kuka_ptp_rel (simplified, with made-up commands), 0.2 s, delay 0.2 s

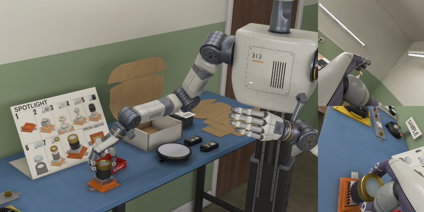R joints -28 27 29 107 16 -59 34, 331 -552 76, 0 0 -100, 70 -71 0, 49, tips 14 12 125, 23 78 125, 5 76 125, -10 42 56, -22 42 51. L joints 30 27 -27 110 53 -13 64, 596 41 523, 22 -97 10, -89 -24 -39, 96, tips 15 12 123, 21 -106 124, 4 -106 125, -13 -107 122, -28 -104 102. Torso joints 893. Base. Camera 1896 446 1043, -84 -41 -35, -45 89 4

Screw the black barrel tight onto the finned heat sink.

R: PTP_REL {A1 8.05, A2 -3.79, A3 -0.17, A4 -3.38, A5 -11.95, A6 -11.65, A7 13.67}
R: GRIP(34.6)
L: PTP_REL {A1 -0.12, A2 -0.15, A3 0.10, A4 0.13, A5 -0.20, A6 -0.15, A7 0.01}
